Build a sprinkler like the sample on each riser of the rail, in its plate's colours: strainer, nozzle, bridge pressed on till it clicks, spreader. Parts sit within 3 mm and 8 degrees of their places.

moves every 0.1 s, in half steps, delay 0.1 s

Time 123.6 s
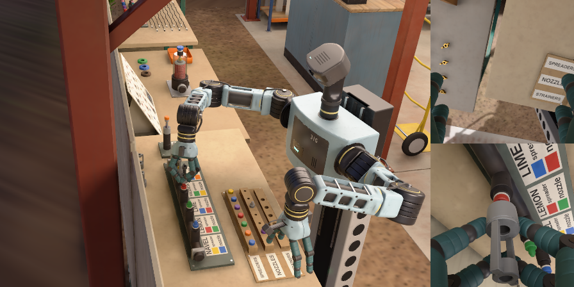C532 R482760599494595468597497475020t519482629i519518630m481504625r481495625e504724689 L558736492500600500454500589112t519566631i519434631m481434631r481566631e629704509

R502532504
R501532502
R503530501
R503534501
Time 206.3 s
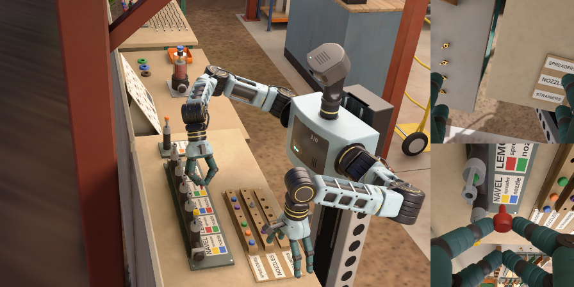C532 R498745577518588455594499535014t518486630i519516631m481506627r481494627e506704677 L558736492500600500454500589112t519566631i519434631m481434631r481566631e629703509

R476518497
Rt500511495i500480491m500492496r500508496
R499502503t500507498i500487495m500499500r500501500
Rt500505499i500490497m500502501r500499501
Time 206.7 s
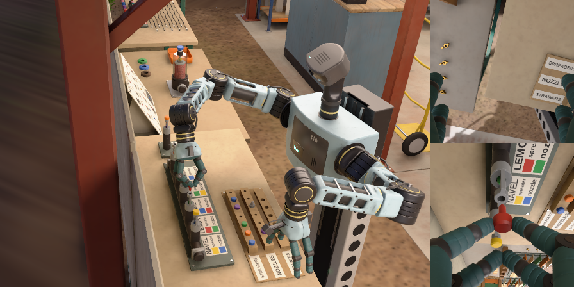C532 R491746576517588455594499534014t518486630i519516631m481506627r481494627e506706673 L558736492500600500454500589112t519566631i519434631m481434631r481566631e629703509

Ri500490496
R501502502t500506498
R501506502
R501510502
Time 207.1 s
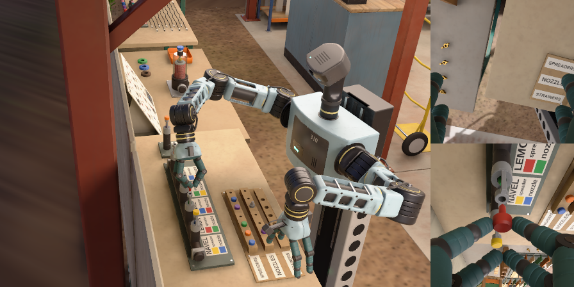C532 R491746576517588455594500534015t518485631i519516631m481508628r481493628e506706673 L558736492500600500454500589112t519566631i519434631m481434631r481566631e629703509

R500512504
R500514504
R500520504
R502524504
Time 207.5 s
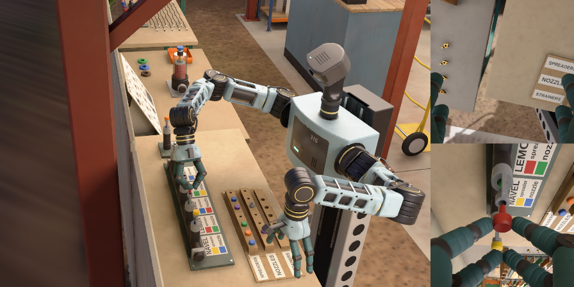C532 R491748576517588455594500534015t518485631i519516631m481508628r481493628e506707673 L558736492500600500454500589112t519566631i519434631m481434631r481566631e629703509

R501524502
R501520502
hold
R502506504
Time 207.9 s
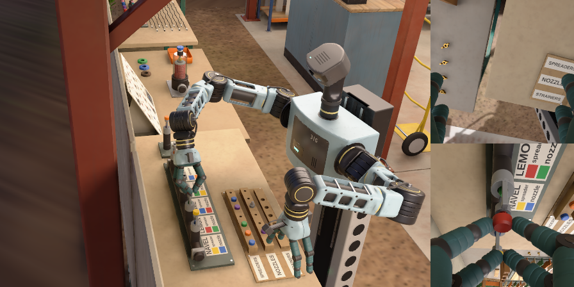C532 R491752575517588455594500534015t518485631i519516631m481508628r481493628e505708674 L558736492500600500454500589112t519566631i519434631m481434631r481566631e629703509

hold
hold
hold
R502500504t500505498i500492497
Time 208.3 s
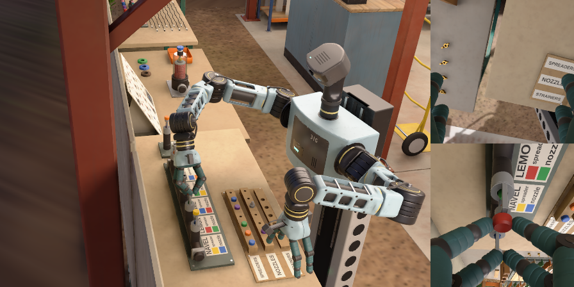C532 R491753576517588455594500534015t518485631i519516631m481508628r481493628e505709674 L558736492500600500454500589112t519566631i519434631m481434631r481566631e629703509

R502502504t500502499i500497499
Rt500499500i500501500m500501500r500499500
R501502502t500497500i500503500m500503500r500497500
Rt500495500i500505500m500506500r500494500
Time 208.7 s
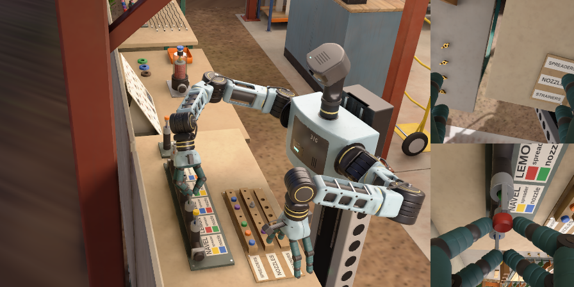C532 R491754576517588455594500534018t518484631i519517631m481509628r481493628e505709674 L558736492500600500454500589112t519566631i519434631m481434631r481566631e629703509

R501498502
R509482500i500502500m500506501r500492501
R521470498m500506502r500492502
R552476487m500506502r500493502
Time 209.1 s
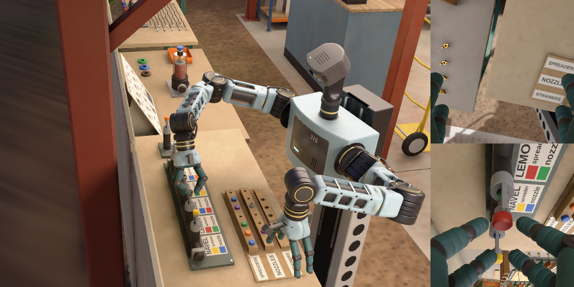C532 R491753575517588455594500534026t518479631i519521631m481515628r481485629e505709674 L558736492500600500454500589112t519566631i519434631m481434631r481566631e629703509

R581496478501500502500t500499500m500505502r500495502
R606520470503500501500
R618534466504500503500m500502501r500498501
R623544464504498500500e512484458
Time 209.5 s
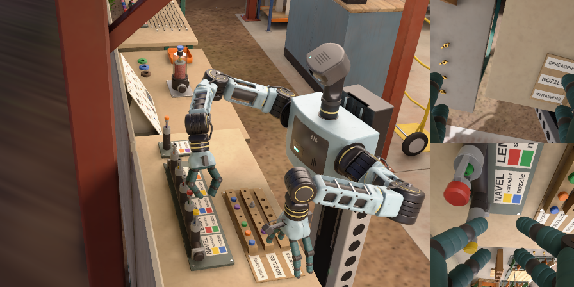C532 R505753571516588456594500534027t518478631i519521631m481520631r481480631e506706672 L558736492500600500454500589112t519566631i519434631m481434631r481566631e629703509

R621548465504498500500m500501500
R621554465504500500500m500501500
R617556465504500503500
R611564463504500503500
